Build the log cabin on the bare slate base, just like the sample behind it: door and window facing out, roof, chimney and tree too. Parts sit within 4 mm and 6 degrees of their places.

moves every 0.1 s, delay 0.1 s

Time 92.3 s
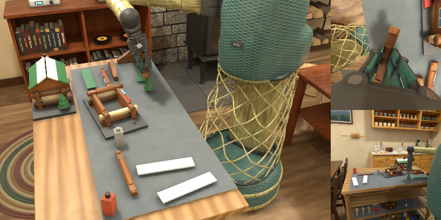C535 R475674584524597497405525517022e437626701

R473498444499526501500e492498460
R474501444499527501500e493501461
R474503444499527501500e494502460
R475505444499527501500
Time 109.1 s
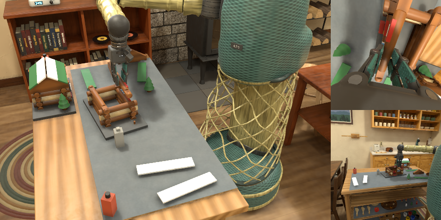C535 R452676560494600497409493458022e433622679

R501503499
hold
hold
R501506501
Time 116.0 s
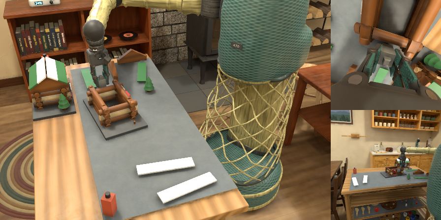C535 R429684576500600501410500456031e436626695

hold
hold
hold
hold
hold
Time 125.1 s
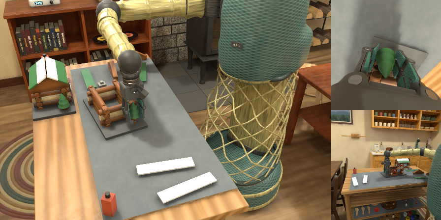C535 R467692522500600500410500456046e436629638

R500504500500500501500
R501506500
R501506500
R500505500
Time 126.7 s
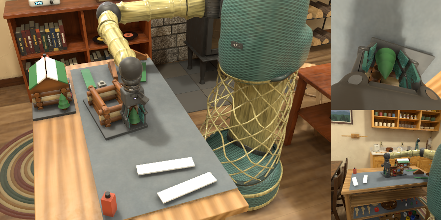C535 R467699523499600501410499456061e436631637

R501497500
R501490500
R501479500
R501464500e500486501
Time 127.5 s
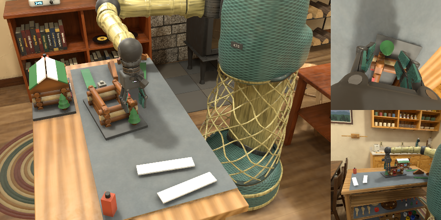C535 R467677528499600500407499462061e434620646

R493487559500520500500
R493495561501521499500e495501561
R494497562501521499500e498505562
R494499563501521499500
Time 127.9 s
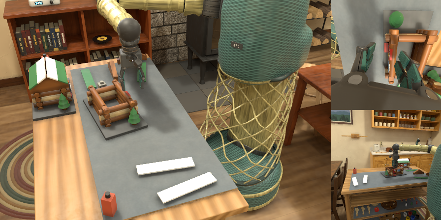C535 R465671554499600500400499490061e433620672

R494501563501521499481
R494503563501521500500
R494504563501521500500
R494505562501521499500
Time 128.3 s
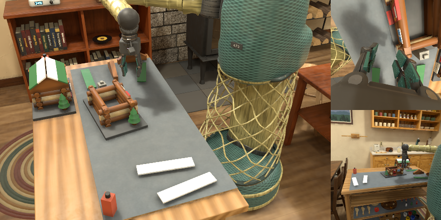C535 R463671578499600500402499518042e436621694

R494505563501521499500
R494505562501521500500
R494506562501521500500
R494507562501520500500
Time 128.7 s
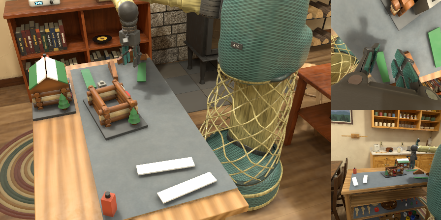C535 R461674609499600500415499552042e449625731

R494507562501521500500
R494507562500521499500
R494508562500520500500e550510560
R494508563501521500500
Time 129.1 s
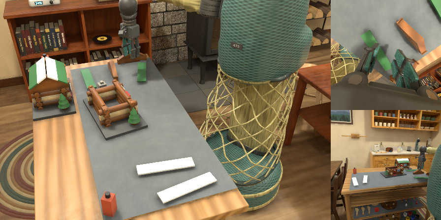C535 R459677636500600499435501576042e470631759

R494508560501521500500
R494509556501519500500
R495510550501516500500
R497509535501512500500
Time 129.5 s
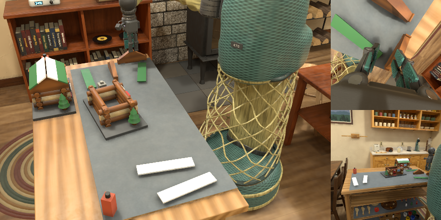C535 R457680659500600500457500590042e489634774

R498507520501507500500e521500514
R499504508501503500500e508497505
R500501502
hold
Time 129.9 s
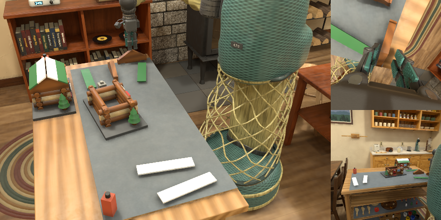C535 R456683670500600500469500595042e500635781

hold
R500509497500501501500
R500519494
R500523495
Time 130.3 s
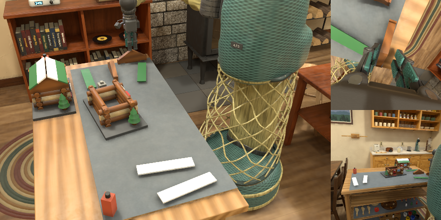C535 R456685670500600500470500595042e500635781

R500522498
R501517500
R501511500
R500506500
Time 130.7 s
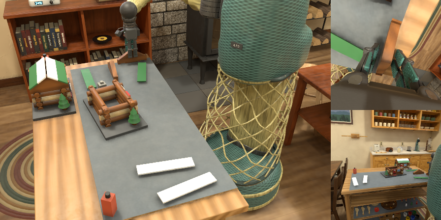C535 R456695669500600501470499595042e499634780

R500501499500500500472
hold
hold
hold
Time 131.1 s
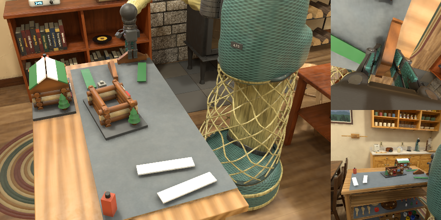C535 R456696669500600501470499595024e499634780

R500498500
R500490499
R500479496
R501465486500500500490
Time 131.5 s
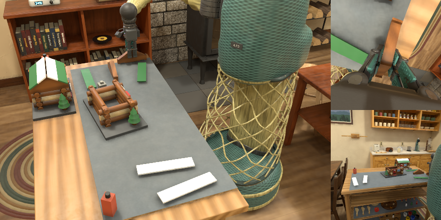C535 R456693668500600500470500595021e498635780

R501456474
R500458459500499500500
R499465447500498500500
R500472439500498500500
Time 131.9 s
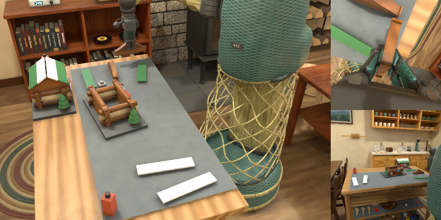C535 R455676655499600500469500595021e480633767

R500479436500498500500
R501485436500498500500
R501488435500497500500
R500491434
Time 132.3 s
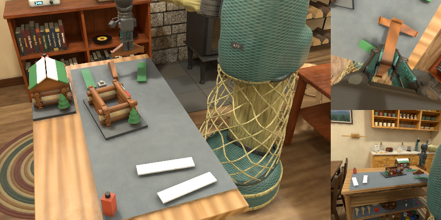C535 R454667627500600501466499594021e456626741

R500493434499498500500e464488436
R500494434499498500500e469491435
R500497434499498500500e473494435
R500497433499498500500e478492433
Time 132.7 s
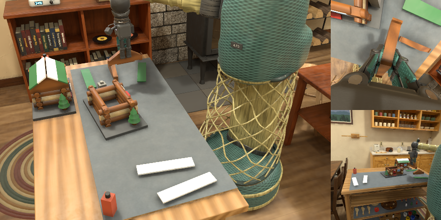C535 R454664601500600501463499593021e444622719

R500499434499498501500e483492434
R500500434499498501500
R499500434499498500500
R499502434499497500500
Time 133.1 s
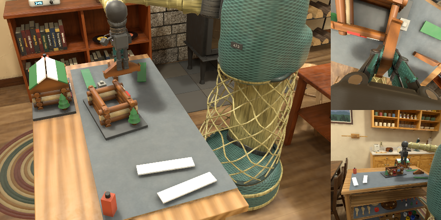C535 R453664568500600501460499592021e434618681

R500503434e498499438
R500504438499498501500e501502441
R499506444499498501500e504500447
R499507459e504501463
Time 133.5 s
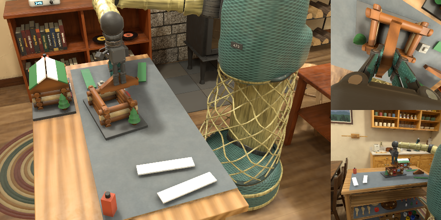C535 R452665540501600501457499590021e433617654

R499507475e503502478
R498504490e501503491
R499501498
hold
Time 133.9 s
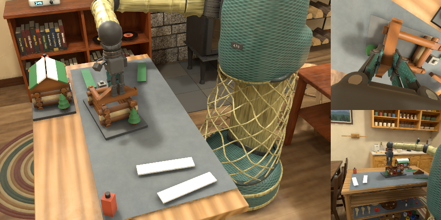C535 R451668530500600501456499590021e434618648

hold
R500506500499499500500
R500512500
R500512500500499501500
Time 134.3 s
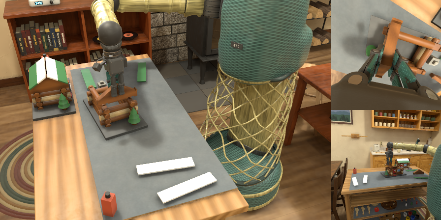C535 R451669530500600500456500590021e434619648

R500509500
R501508500
R501507500
hold
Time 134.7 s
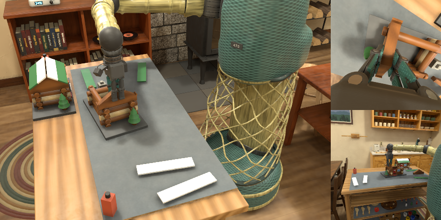C535 R451674530499600500455500589021e434621648

hold
R501501500500500500512
hold
hold
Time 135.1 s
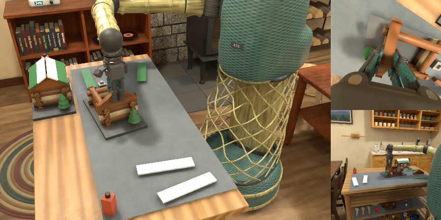C535 R451675530500600500455500589032e434621648

R500499500
R500498500
R500490500
R501480500
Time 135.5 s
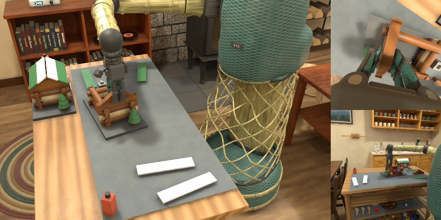C535 R451674530500600500455500589033e434621649

R501465500
R500456503500499500500e501485503
R497462521500492500500
R492479542500484500500
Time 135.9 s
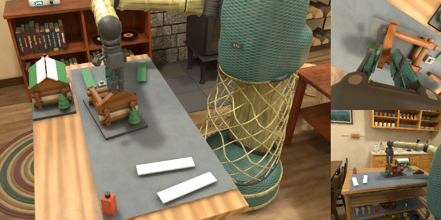C535 R451658532500600500453500588033e434614652

R488494556500479500500
R488506560501477500509
R489513560501476500500e500513560
R489515560501476499500e503515561
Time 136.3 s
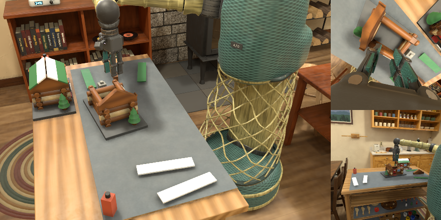C535 R447657556499600499427500569039e433617677

R488516561501477499500e506516563
R488516560501477500500
R489518559501477500500
R489518559501477500500
